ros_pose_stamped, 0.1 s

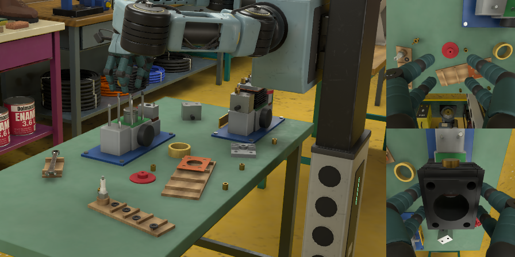R 509 48 226, 1 -1 -100, 100 -1 1, 66, tips 19 -40 131, 19 42 131, -19 41 131, -19 -41 131. L 405 242 250, 0 -1 -100, -2 -100 1, 41, tips 19 29 131, 19 -29 132, -19 -29 131, -19 29 131. Base. Camera -411 1529 648, 41 -85 -32, -90 -44 3
right_pose: {position: {x: 0.5091, y: 0.0484, z: 0.2265}, orientation: {x: 0.711, y: 0.703, z: 0.000, w: 0.004}}
right_gripper: {position: 0.0658}
right_thumb: {thumb_x: 0.0186, thumb_y: -0.0404, thumb_z: 0.1306}
right_index: {index_x: 0.0186, index_y: 0.0416, index_z: 0.1309}
right_middle: {middle_x: -0.0186, middle_y: 0.0415, middle_z: 0.1310}
right_ring: {ring_x: -0.0186, ring_y: -0.0407, ring_z: 0.1310}
left_pose: {position: {x: 0.4047, y: 0.2422, z: 0.2497}, orientation: {x: 1.000, y: -0.010, z: 0.000, w: 0.003}}
left_gripper: {position: 0.0413}
left_thumb: {thumb_x: 0.0185, thumb_y: 0.0288, thumb_z: 0.1313}
left_index: {index_x: 0.0186, index_y: -0.0288, index_z: 0.1315}
left_middle: {middle_x: -0.0186, middle_y: -0.0289, middle_z: 0.1311}
left_ring: {ring_x: -0.0186, ring_y: 0.0291, ring_z: 0.1311}
base: {forward: 0.0000, left: 0.0000, turn_left: 0.000}

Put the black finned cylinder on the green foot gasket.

right_pose: {position: {x: 0.5083, y: 0.0490, z: 0.2253}, orientation: {x: 0.711, y: 0.703, z: 0.000, w: 0.004}}
right_gripper: {position: 0.0513}
right_thumb: {thumb_x: 0.0186, thumb_y: -0.0218, thumb_z: 0.1278}
right_index: {index_x: 0.0186, index_y: 0.0125, index_z: 0.1259}
right_middle: {middle_x: -0.0186, middle_y: 0.0134, middle_z: 0.1260}
right_ring: {ring_x: -0.0186, ring_y: -0.0126, ring_z: 0.1259}
left_pose: {position: {x: 0.4044, y: 0.2424, z: 0.2499}, orientation: {x: 1.000, y: -0.010, z: 0.000, w: 0.004}}
left_gripper: {position: 0.0412}
left_thumb: {thumb_x: 0.0185, thumb_y: 0.0287, thumb_z: 0.1313}
left_index: {index_x: 0.0186, index_y: -0.0287, index_z: 0.1316}
left_middle: {middle_x: -0.0186, middle_y: -0.0289, middle_z: 0.1312}
left_ring: {ring_x: -0.0186, ring_y: 0.0288, ring_z: 0.1304}
base: {forward: -0.0001, left: -0.0002, turn_left: 0.000}
